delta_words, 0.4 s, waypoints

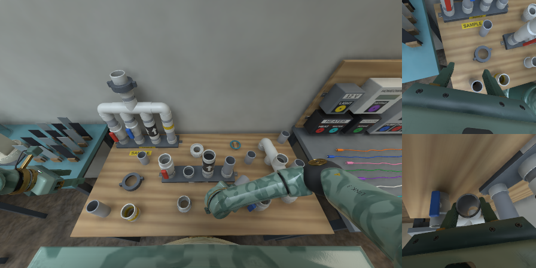R 147 648 212, 43 80 42, -68 -1 73, 47. L -473 508 219, 21 86 46, 91 0 -42, 66. Base. Head 0 50. Camera 1457, 0 77 64, 100 0 0

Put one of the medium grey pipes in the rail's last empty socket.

R left 54 up 41 near 29 tipnear 10 cw 33 tipleft 19 close 13 L right 0 B500500500
